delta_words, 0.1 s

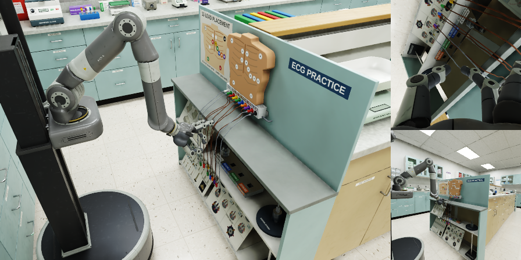R 10 841 1108, 65 71 27, 35 -60 72, 22, tips 0 -24 176, 30 125 157, 0 21 178, -30 123 158. Base. Camera 1580, -1 56 83, 100 2 0

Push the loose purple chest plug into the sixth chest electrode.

R left 1 up 24 away 1 tipaway 6 cw 7 tipleft 1 close 1t500500500i500500500m500500500r500501499 B500500500
